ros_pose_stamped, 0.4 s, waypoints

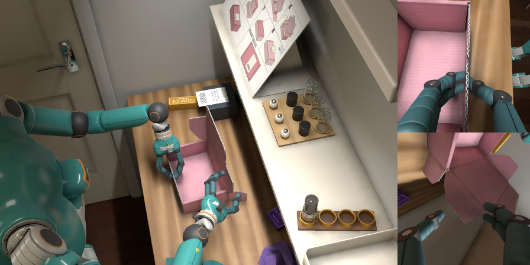R 577 -127 172, 73 63 -28, -36 69 62, 71, tips 0 -45 146, 12 44 147, -12 44 147. L 462 77 40, -6 -50 -87, -99 13 -1, 0, tips 0 11 143, 12 -3 145, -12 -3 143. Base. Camera 208 -948 1595, 21 58 -79, 91 -40 -6
right_pose: {position: {x: 0.5769, y: -0.1272, z: 0.1721}, orientation: {x: -0.002, y: 0.799, z: 0.391, w: 0.458}}
right_gripper: {position: 0.0715}
right_thumb: {thumb_x: 0.0000, thumb_y: -0.0449, thumb_z: 0.1456}
right_index: {index_x: 0.0115, index_y: 0.0437, index_z: 0.1469}
right_middle: {middle_x: -0.0115, middle_y: 0.0437, middle_z: 0.1469}
left_pose: {position: {x: 0.4621, y: 0.0765, z: 0.0400}, orientation: {x: 0.637, y: -0.726, z: 0.174, w: 0.191}}
left_gripper: {position: 0.0000}
left_thumb: {thumb_x: 0.0000, thumb_y: 0.0106, thumb_z: 0.1434}
left_index: {index_x: 0.0115, index_y: -0.0030, index_z: 0.1453}
left_middle: {middle_x: -0.0115, middle_y: -0.0031, middle_z: 0.1434}
base: {forward: 0.0000, left: 0.0000, turn_left: 0.000}

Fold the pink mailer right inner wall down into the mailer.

right_pose: {position: {x: 0.5474, y: -0.1347, z: 0.1644}, orientation: {x: 0.000, y: 0.836, z: 0.308, w: 0.454}}
right_gripper: {position: 0.0651}
right_thumb: {thumb_x: 0.0000, thumb_y: -0.0414, thumb_z: 0.1456}
right_index: {index_x: 0.0115, index_y: 0.0407, index_z: 0.1469}
right_middle: {middle_x: -0.0115, middle_y: 0.0406, middle_z: 0.1469}
left_pose: {position: {x: 0.4593, y: 0.0786, z: 0.0243}, orientation: {x: 0.640, y: -0.725, z: 0.168, w: 0.193}}
left_thumb: {thumb_x: 0.0000, thumb_y: -0.0101, thumb_z: 0.1323}
left_index: {index_x: 0.0115, index_y: 0.0142, index_z: 0.1370}
left_middle: {middle_x: -0.0115, middle_y: 0.0114, middle_z: 0.1373}
base: {forward: -0.0002, left: -0.0002, turn_left: -0.001}
